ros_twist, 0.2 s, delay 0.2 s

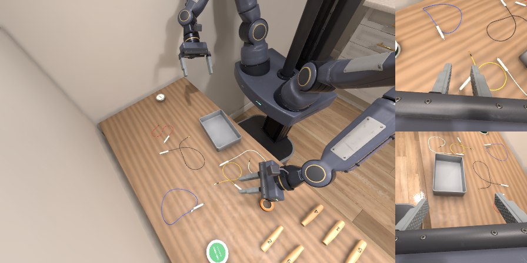R 420 -90 198, 21 77 -60, 95 -4 30, 110. L 501 380 88, 65 -41 -64, -54 -84 -1, 31. Camera 675 501 701, -19 -53 -83, -89 45 -8

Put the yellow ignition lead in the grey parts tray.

right_twist: {linear: {x: 0.001, y: 0.002, z: 0.000}, angular: {x: 0.00, y: 0.00, z: 0.00}}
right_gripper: {position: 0.110}
left_twist: {linear: {x: 0.014, y: -0.017, z: -0.065}, angular: {x: 0.00, y: 0.00, z: -0.03}}
left_gripper: {position: 0.031}
